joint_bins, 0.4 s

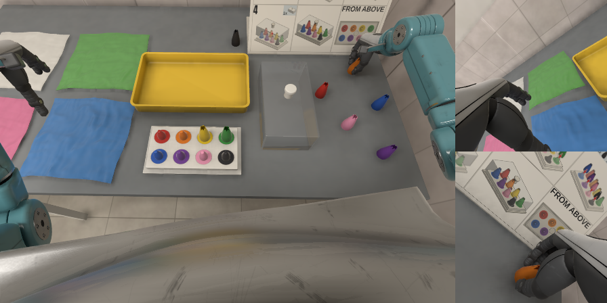R joints 37 39 -13 65 34 -57 10, 585 -486 24, 0 0 -100, 97 -25 0, 25, tips 16 27 125, 21 66 125, 4 67 126. L joints 29 19 6 122 14 -109 12, 481 330 182, 0 0 -100, -98 -19 0, 96, tips 15 12 123, 21 -106 124, 4 -106 125. Torso joints 334. Base. Head -9 66. Camera 118 -9 547, 40 -6 -91, -15 -99 0

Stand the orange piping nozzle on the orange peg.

128 128 128 128 128 128 128 22 128 131 127 127 126 127 128 128 128 128 128 128 128 128 128 128 255 128 128 128 128 128 128 128 128 128 128 128 128 128 128 128
